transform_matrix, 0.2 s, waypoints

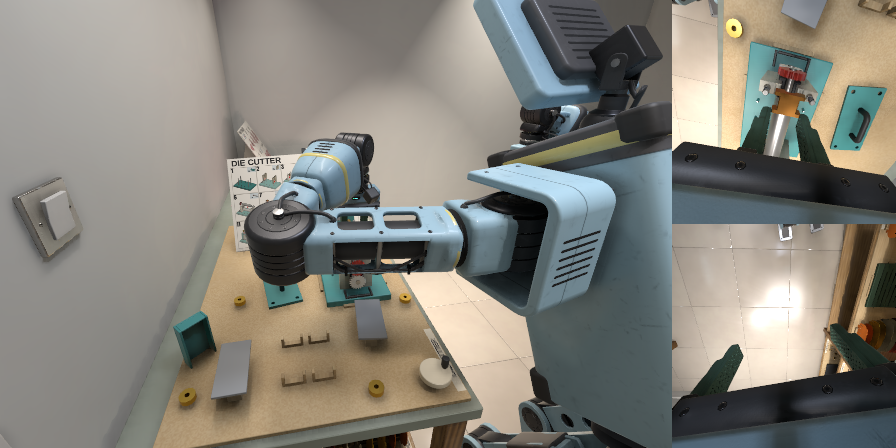R 382 -202 1041, 0 0 -100, 0 100 0, 110. L 385 351 1001, 0 0 -100, 24 97 0, 33. Base. Camera -222 646 1359, 83 -34 -43, -39 -92 -3
right matrix: -1.000 0.000 -0.001 0.382 0.000 1.000 0.003 -0.202 0.001 0.003 -1.000 1.041; gripper: 0.110
left matrix: -0.971 0.240 0.000 0.385 0.240 0.971 0.003 0.351 0.001 0.002 -1.000 1.001; gripper: 0.033
base: 0.000 0.000 0.000

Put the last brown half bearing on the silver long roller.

right matrix: -1.000 0.000 0.000 0.383 0.000 1.000 0.000 -0.203 0.000 0.000 -1.000 1.041
left matrix: -0.971 0.238 0.000 0.385 0.238 0.971 0.001 0.352 0.000 0.001 -1.000 0.991; gripper: 0.020
base: -0.001 0.000 -0.001
